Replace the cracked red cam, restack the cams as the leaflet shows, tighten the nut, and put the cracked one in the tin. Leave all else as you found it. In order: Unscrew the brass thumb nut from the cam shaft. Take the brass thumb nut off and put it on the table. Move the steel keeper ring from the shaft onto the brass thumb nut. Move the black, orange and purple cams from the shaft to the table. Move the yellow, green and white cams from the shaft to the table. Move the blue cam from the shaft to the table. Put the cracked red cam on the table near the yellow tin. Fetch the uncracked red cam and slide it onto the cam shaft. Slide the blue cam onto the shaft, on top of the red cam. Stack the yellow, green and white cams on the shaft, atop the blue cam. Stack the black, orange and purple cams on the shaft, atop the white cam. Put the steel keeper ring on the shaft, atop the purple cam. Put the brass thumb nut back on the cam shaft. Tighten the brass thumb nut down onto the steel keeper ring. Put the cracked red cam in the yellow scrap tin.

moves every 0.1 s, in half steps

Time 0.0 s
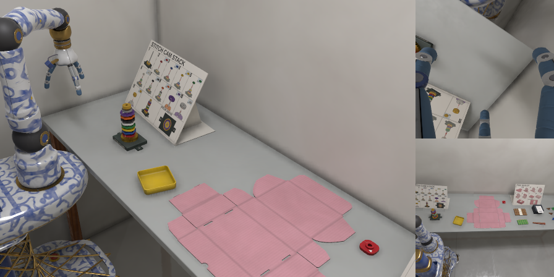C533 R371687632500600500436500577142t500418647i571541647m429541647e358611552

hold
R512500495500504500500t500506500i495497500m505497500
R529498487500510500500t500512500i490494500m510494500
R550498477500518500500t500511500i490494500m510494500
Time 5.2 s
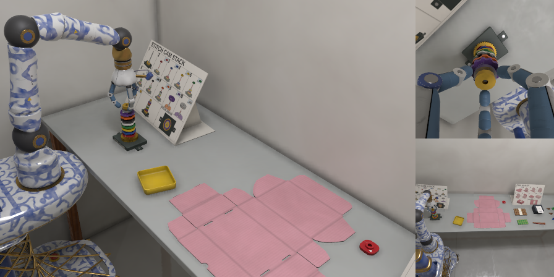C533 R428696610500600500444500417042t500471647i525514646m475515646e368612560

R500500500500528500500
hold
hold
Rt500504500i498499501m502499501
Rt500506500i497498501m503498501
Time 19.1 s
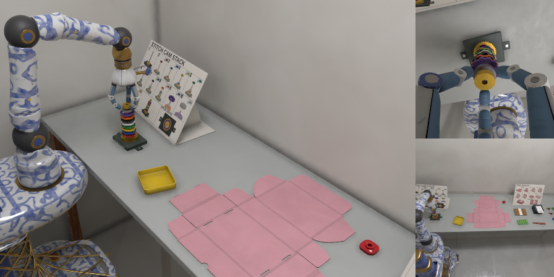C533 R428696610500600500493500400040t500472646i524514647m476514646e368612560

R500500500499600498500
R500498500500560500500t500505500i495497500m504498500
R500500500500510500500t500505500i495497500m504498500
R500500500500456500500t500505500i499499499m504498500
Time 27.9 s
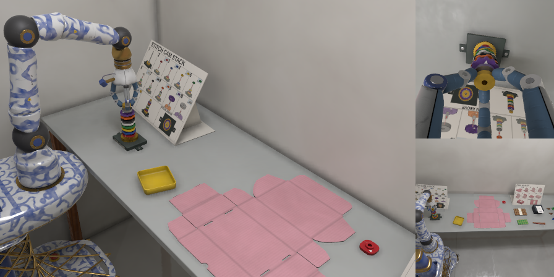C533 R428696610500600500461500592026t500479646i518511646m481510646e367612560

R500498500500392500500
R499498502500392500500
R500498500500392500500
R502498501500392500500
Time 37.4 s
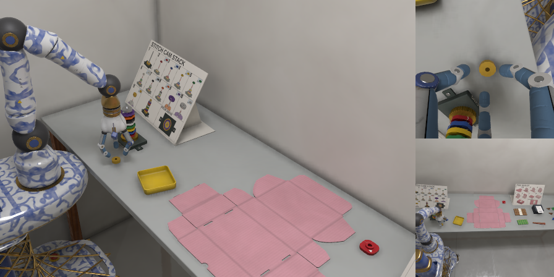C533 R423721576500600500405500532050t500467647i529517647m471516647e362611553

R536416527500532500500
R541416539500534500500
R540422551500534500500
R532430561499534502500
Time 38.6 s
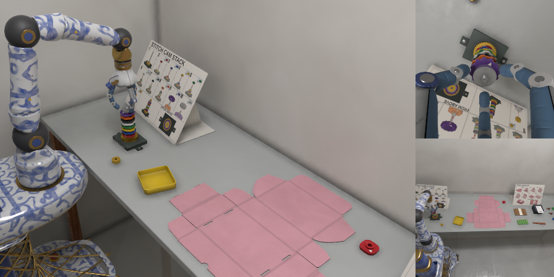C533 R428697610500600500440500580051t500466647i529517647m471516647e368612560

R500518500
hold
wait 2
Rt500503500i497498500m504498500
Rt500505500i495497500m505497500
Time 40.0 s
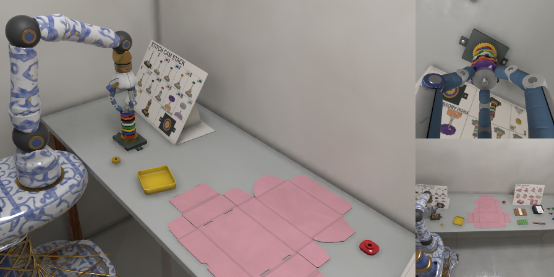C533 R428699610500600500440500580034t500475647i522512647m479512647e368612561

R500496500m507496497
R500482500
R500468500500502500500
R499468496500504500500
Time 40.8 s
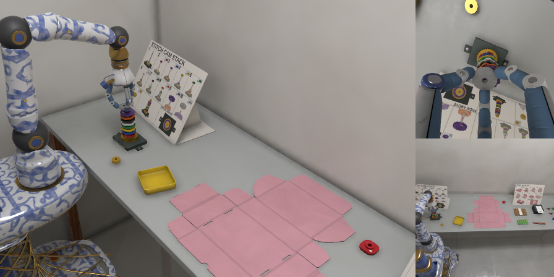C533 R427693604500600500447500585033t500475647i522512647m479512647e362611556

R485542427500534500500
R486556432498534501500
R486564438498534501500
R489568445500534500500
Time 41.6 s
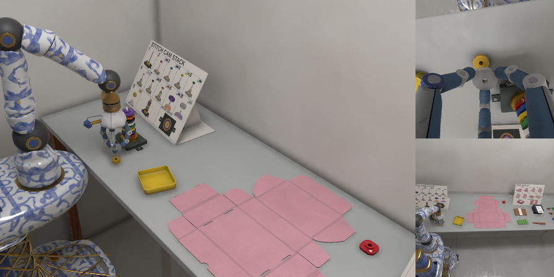C533 R422722577500600500499500600033t500475646i522512646m479512647e361611553

R497540489500514500500
R499528496501506498500
R501520498
R500510500
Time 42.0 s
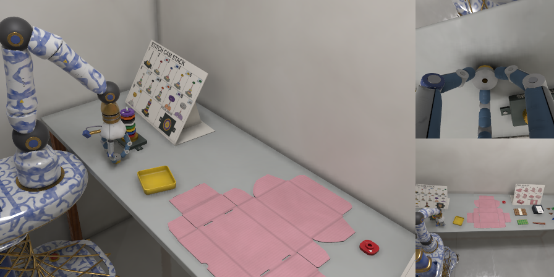C533 R421729575500600500506500600033t500475646i522512646m479512647e365611555

hold
hold
Rt500504499i493497498m506495498
Rt500501499i498499499m502498499
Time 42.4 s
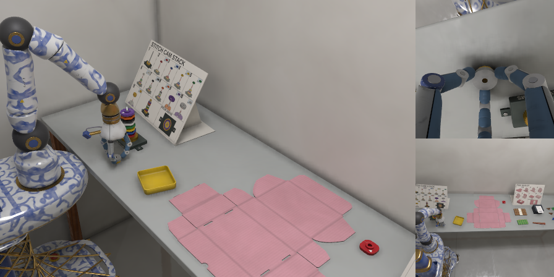C533 R421730575500600500506500600033t500475646i522512646m479512647e365611555

Rt500499500i501500500m500501500
Rt500499500i501501500m499501500
Rt500499500i502501500m499501500
Rt500498500i502501500m498501500
Rt500494500i505503500m494503500
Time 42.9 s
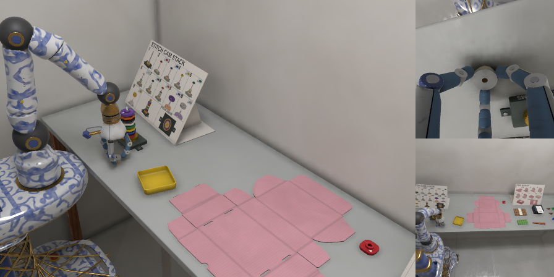C533 R421730575500600500506500600038t500473646i524514647m477513647e365611555

Rt500489500i509505500m490506500
Rt500489500i510506500m489506500
hold
hold
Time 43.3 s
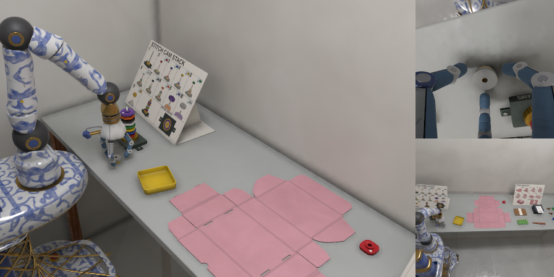C533 R421730575500600500506500600061t500461647i533519647m467519647e365611555

R499480502500502500500
R499458504500504500500t500499500
R499436516499508502500
R503424532499514502500
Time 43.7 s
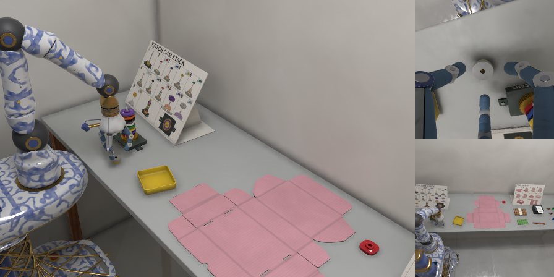C533 R421723576500600500509500600064t500460647i535520647m465520647e360611553

R507420548500516500500
R510422561500516500500
R513430572499518502500
R515442577499518502500
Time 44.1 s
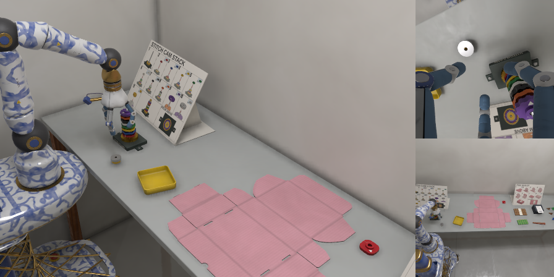C533 R423706588501600500521500598064t500460647i535520647m465520647e357611552

R520458583502516501500
R522472585502516501500
R520490570500514500500
R515508548502510501500
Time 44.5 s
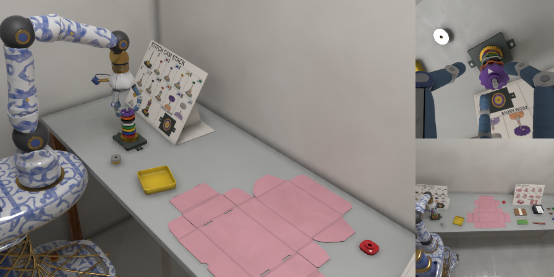C533 R427697607500600499534501594064t500460647i535520647m465520647e366611559

R508526523
R502538507
R499542502
R500540500
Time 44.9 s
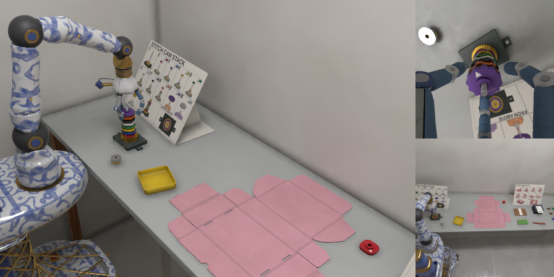C533 R428705610500600500536500593064t500460647i535520647m465520647e370612562

R501524498
hold
R500500500
hold
hold
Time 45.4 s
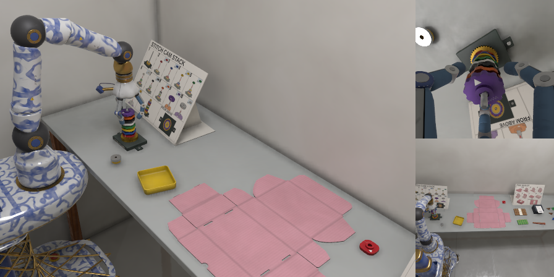C533 R428708610500600500536500593064t500460647i535520647m465520647e371612562

hold
Rt500505500i495497500m505497499
hold
Rt500505500m505497500
Rt500505500i495497500m504498500
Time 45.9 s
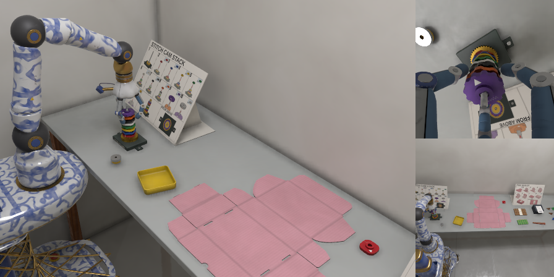C533 R428708610500600500536500593055t500465647i531518647m470517646e371612562

Rt500505500i495497500m504498500
Rt500505500m504497500
Rt500501500i498499500m501499500
Rt500504499i494497498m506497498
Rt500507498i491495497m509495497
hold
R500490500
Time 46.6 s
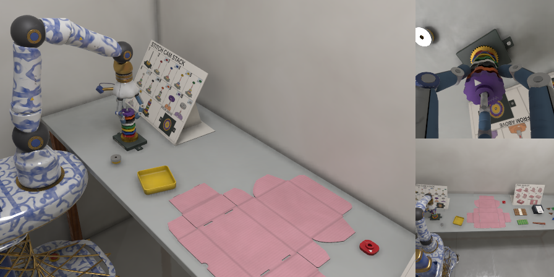C533 R428708610500600500536500593048t500468647i527516647m472516646e371612562

R500472500
R500454500
R500438500
R500436500
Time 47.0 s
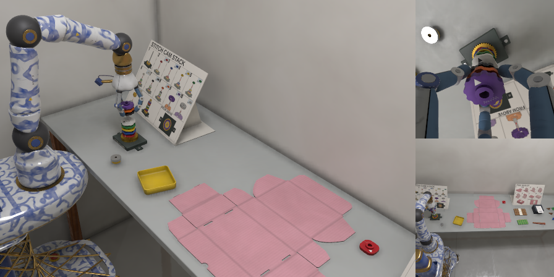C533 R428699610500600501536499593047t500468647i527516647m473516646e368612560

R500448500
R507466496498500499500
R518480487
R530496475
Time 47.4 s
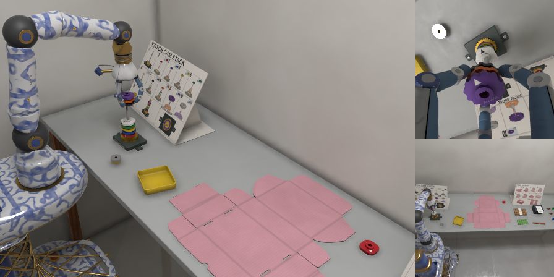C533 R430690609500600500536500593047t500468647i527516647m473516646e367612559

R543512466
R553528461
R556546456
R555560453
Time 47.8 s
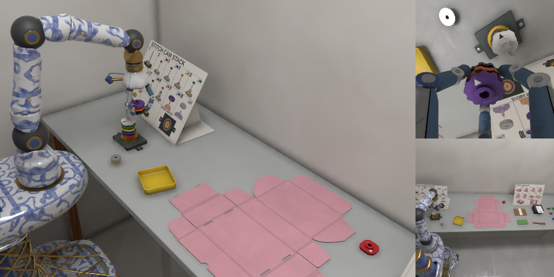C533 R441696600500600500536500593047t500468647i527516647m473516646e373612561

R550568456
R547574459
R541578464
R536580469
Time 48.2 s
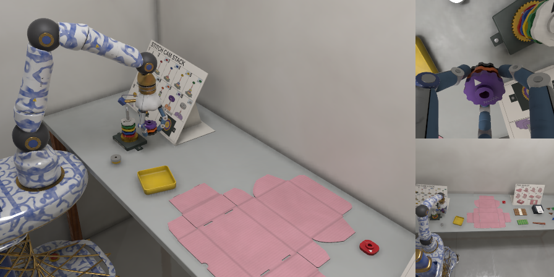C533 R452713591500600500536500593047t500468647i527516647m473516646e384615564

R529580473
R521572479
R512558487
R505542495
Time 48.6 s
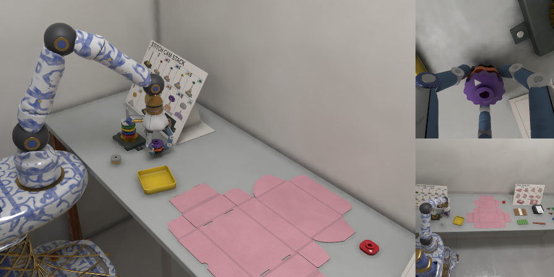C533 R457729587500600500536500593047t500468647i527516647m473516646e393619566

R501528498
R500516500
hold
Rm507494497
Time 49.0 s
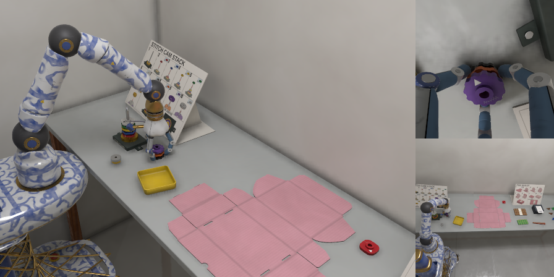C533 R457733587500600500536500593047t500468647i527516647m473516646e395620567

hold
hold
Rt500503499i496497499m504498499
Rt500501500i500499500m500501500
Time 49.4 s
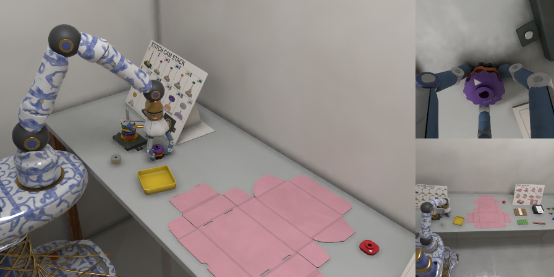C533 R457733587500600500536500593048t500468647i527516647m472515646e395620567

R500498500t500499500i501500500m499501500
Rt500498500i502501500m499501500
Rt500498500i502501500m498501500
Rt500497500i502502500m498501500
Rt500493500i507504500m494504500
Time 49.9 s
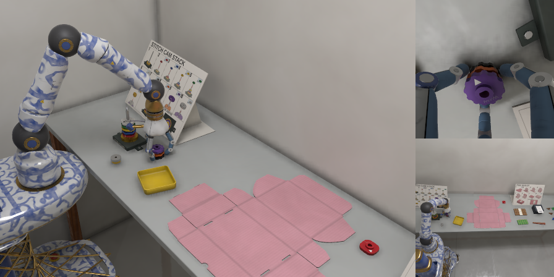C533 R457733587500600500536500593052t500465647i529517647m470517647e395620567

hold
hold
Ri502501500m498501500
R500496500
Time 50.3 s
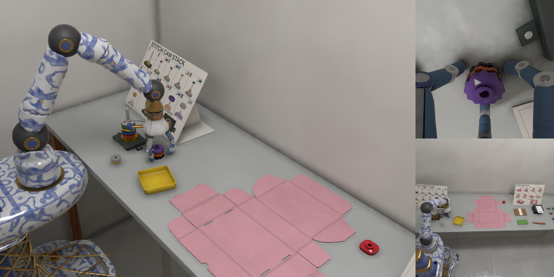C533 R457733587500600500536500593066t500459647i536520647m465521647e395620567

R500476500
R500456500t500501500
R497444503
R494440513
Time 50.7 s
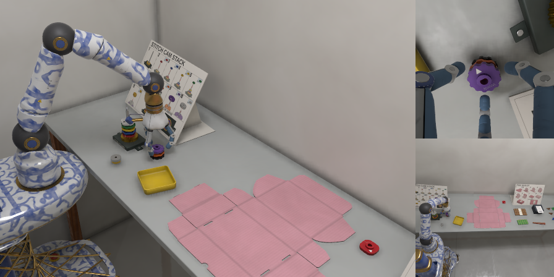C533 R457724587501600500536500593066t500459647i536520647m465520647e391618566

R481436536
R467434559
R451442569
R438456572
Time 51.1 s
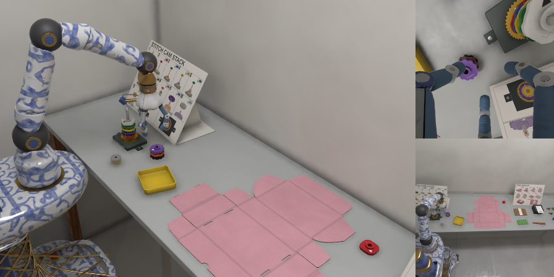C533 R450710598501600500536500593065t500460647i536520647m465520647e382615565

R426472564
R416484553
R426500533
R442512515
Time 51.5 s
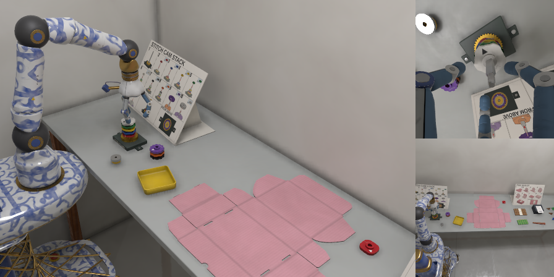C533 R433707610501600500536500593065t500460647i536520647m465520647e373613563

R467526505
R489538501
R498546499
R501544498
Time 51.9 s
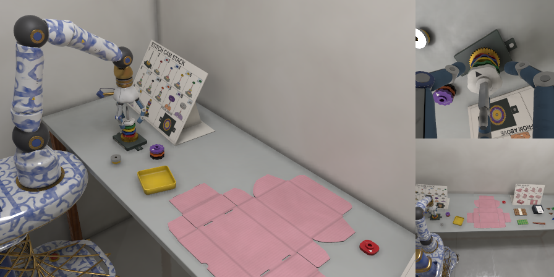C533 R428714610500600500536500593065t500460647i536520647m465520647e373613564

R500526500
R500508500
hold
hold
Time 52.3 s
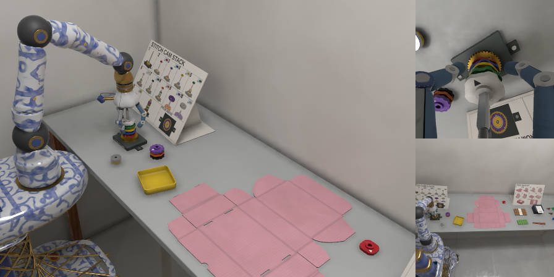C533 R428718610500600500536500593065t500460647i536520647m465520647e375613565

Rt500504500i497499500m502499500
Rt500506500i495497500m504497500
Rt500506500
Rt500506500i495497500m504497500
Rt500506500i495497500m505498500
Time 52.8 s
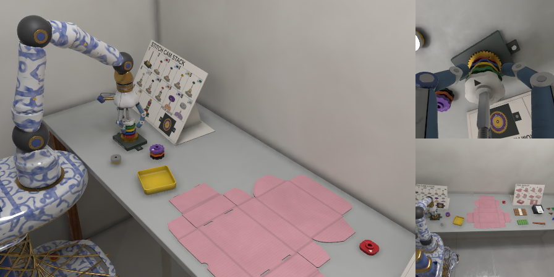C533 R428718610500600500536500593054t500466647i531518647m468518647e375613565

Rt500506500i495497500m505498500
Rt500501500i495497500m505498500
Rt500503499i498499499m501499500
Rt500507498i494497498m505497499
Rt500510497i490495496m509495497
R500496500
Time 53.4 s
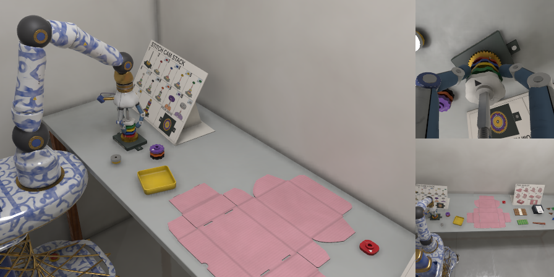C533 R428718610500600500536500593048t500469647i527516647m472516647e375613565

R500482500
R500464500
R500442500i492494497
R502428501
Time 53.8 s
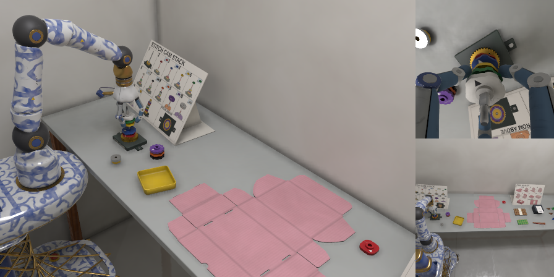C533 R428710610500600500536500593047t500469647i527516647m472516647e371612563

R502422501
R500424500
R500436500
R499452502
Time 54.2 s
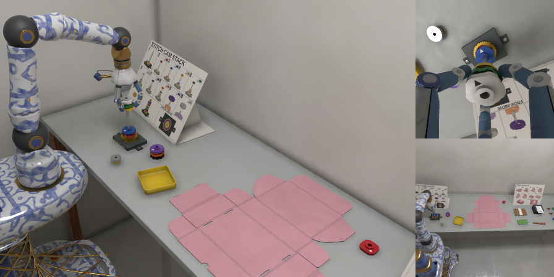C533 R428694610501600500536500593047t500469647i528515647m472517647e367612560

R498470514
R496486528
R490502543i491496497m508494497
R486516556
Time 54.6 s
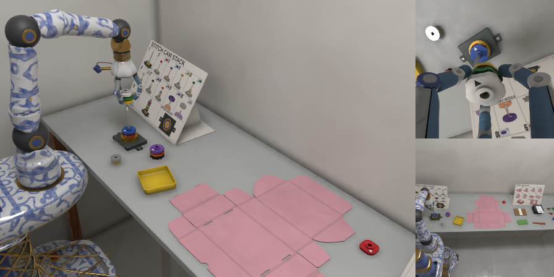C533 R427690614500600500536500593047t500469647i528515647m472517647e368612562

R483534566
R480552569
R479564565
R481572561
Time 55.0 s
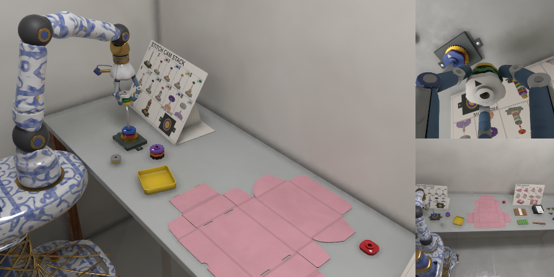C533 R423701631500600499536501593047t500469647i527516646m472516647e375614570

R482578555
R484582549
R484582541
R487578532
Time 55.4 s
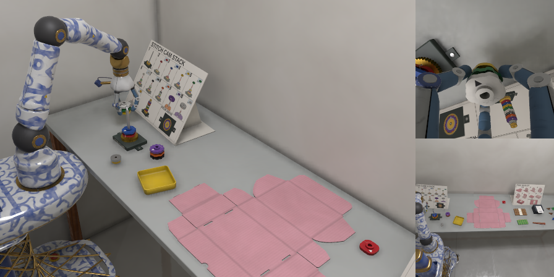C533 R419719642500600499536501593047t500469647i527516646m472516647e382619580

R492566521
R497550512
R499534504
R500522500
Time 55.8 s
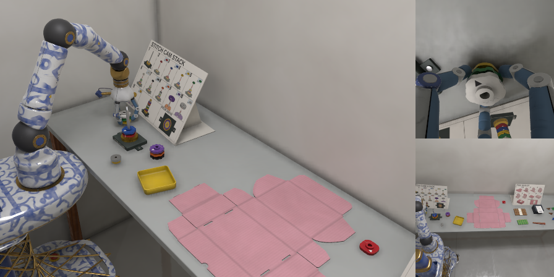C533 R418731645500600499536501593047t500469647i527516646m472516647e386622586

R501510498i492494498
hold
hold
R500500500
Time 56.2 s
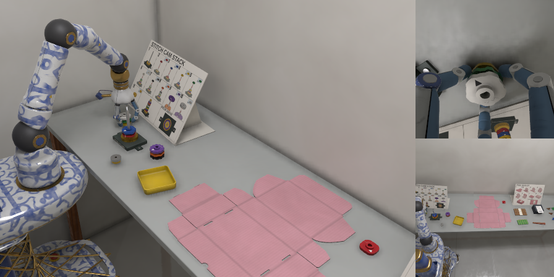C533 R418733645500600500536500593047t500469647i527516647m472516647e386622587

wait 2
Rt500504499i496497499m505497499
R500498500t500501500i500500501m501500500
Rt500499500i501501500m499500500
Rt500498500i501501500m498501500
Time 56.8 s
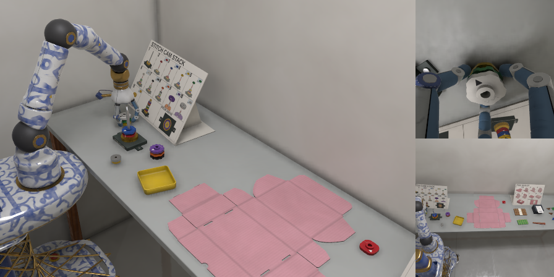C533 R418733645500600500536500593050t500468647i529517648m471517647e386622587

Rt500498500i502501500m498501500
Rt500497500i502501500m498501500
Rt500492499i507504499m493504499
Rm495503499
Rm496502500
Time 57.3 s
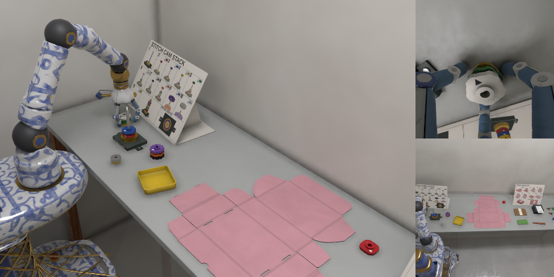C533 R418733645500600500536500593063t500461647i534520647m466520646e386622587

Rt500498500i502501500
R500496500
R500478500
R501460498t500497500i502501500m498501500
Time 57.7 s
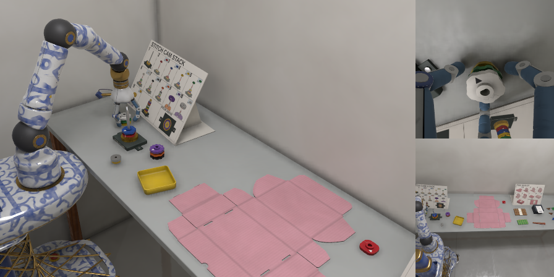C533 R418731645500600500536500593067t500459647i536521647m464520647e386622586

R501454498502502501500
R502454492502506499500
R512456474507514496500m499501500
R520458452512520495500
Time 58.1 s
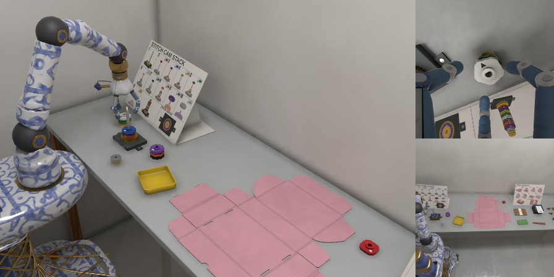C533 R418722643501600502539498592070t500456646i537522647m463521647e381618579

R525462434514526494500
R526468424515528492500
R524478417515528490500
R518488416513528489500
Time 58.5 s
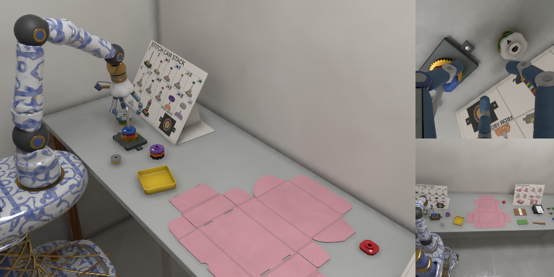C533 R425713626510598514558483580071t500456646i537522647m462522647e371612565

R510502415512530489500
R502516421512528489500
R494530442510524488500
R490540462507520491500
